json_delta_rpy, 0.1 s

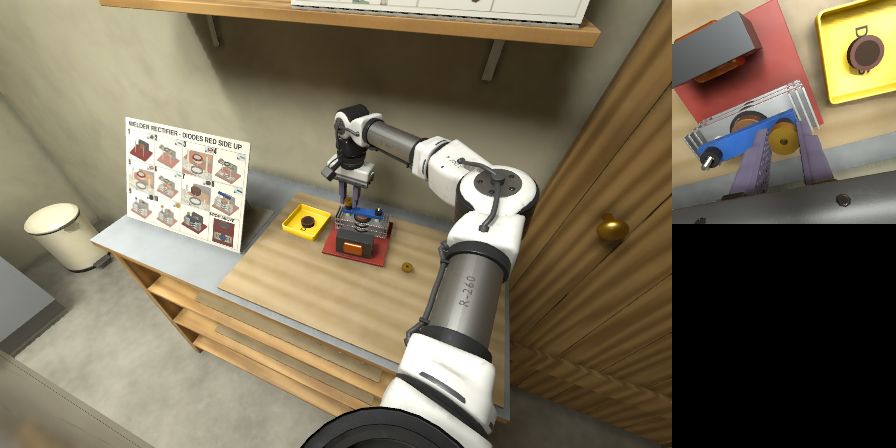R 819 230 955, 0 0 -100, 8 100 0, 25. Base. Head 23 44. Camera 245 31 1456, 66 27 -70, 38 -92 0

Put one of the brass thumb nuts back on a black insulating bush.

{"arm": {"rotation": {"roll": -0.2, "pitch": 0.0, "yaw": -12.6}, "grip": 0.00}}
